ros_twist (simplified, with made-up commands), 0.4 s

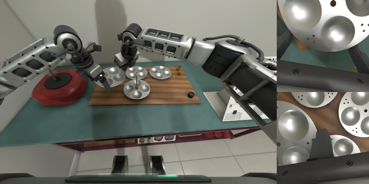R 547 79 142, 32 28 -90, 69 -72 2, 0. L 434 184 140, 13 -9 -99, -59 -81 0, 110. Base. Head 0 50. Camera 117 0 453, 64 0 -77, 0 -100 0

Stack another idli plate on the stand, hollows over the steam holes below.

right_twist: {linear: {x: -0.037, y: -0.157, z: 0.096}, angular: {x: 0.01, y: 0.00, z: -0.58}}
right_gripper: {position: 0.000}
left_twist: {linear: {x: 0.028, y: -0.105, z: 0.096}, angular: {x: 0.00, y: 0.00, z: -0.56}}
left_gripper: {position: 0.110}
cmd_vel: {linear: {x: 0.000, y: 0.000}, angular: {z: 0.000}}
head: {pan: 0.00, tilt: 0.00}
